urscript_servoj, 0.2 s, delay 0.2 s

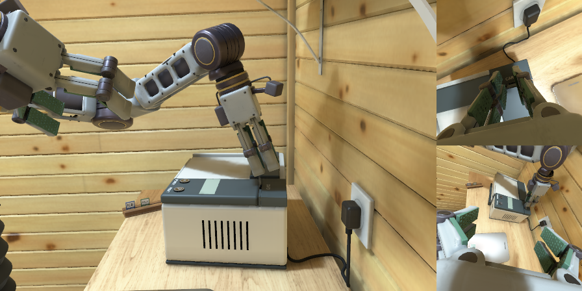R joints 51 45 -31 138 -105 78 0, 452 -37 344, 41 68 -61, 91 -36 22, 112. L joints 69 35 -55 90 59 -95 -144, 696 171 205, 34 -5 -94, -13 -99 0, 23. Torso joints 354. Camera 625 -514 414, -2 97 -25, 100 1 -4
servoj([0.8877, 0.7816, -0.5365, 2.4018, -1.8319, 1.3687, 0.0020]) # right
rq_move(0) # right
servoj([1.2058, 0.6029, -0.9614, 1.5725, 1.0260, -1.6625, -2.5131]) # left
rq_move(203) # left
set_torso([0.354])

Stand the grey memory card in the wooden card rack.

servoj([0.8870, 0.7824, -0.5356, 2.4022, -1.8314, 1.3684, 0.0018]) # right
servoj([1.1495, 0.7768, -0.8910, 1.8150, 1.0172, -1.7064, -2.3170]) # left
rq_move(254) # left
